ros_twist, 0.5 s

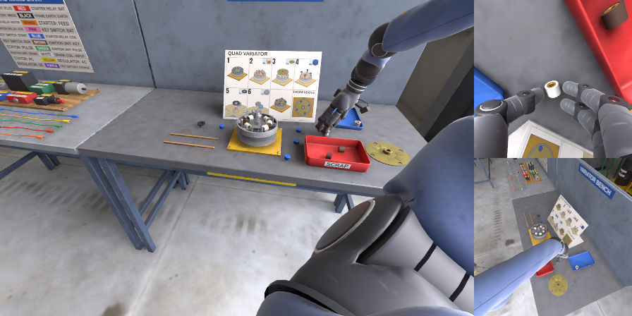R 414 -848 30, 25 9 -96, 10 99 11, 27, tips 0 -26 176, 15 25 178, -15 24 178. Base. Head -43 39. Camera 114 -67 484, 57 -53 -63, -68 -73 0

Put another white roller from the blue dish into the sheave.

twist: {linear: {x: 0.000, y: 0.000, z: 0.000}, angular: {x: 0.00, y: 0.00, z: 0.00}}
gripper: {position: 0.010}
thumb: {thumb_x: 0.000, thumb_y: 0.015, thumb_z: -0.002}
index: {index_x: 0.000, index_y: -0.022, index_z: -0.001}
middle: {middle_x: 0.000, middle_y: -0.018, middle_z: 0.000}
cmd_vel: {linear: {x: 0.000, y: 0.000}, angular: {z: 0.000}}
head: {pan: 0.00, tilt: 0.00}
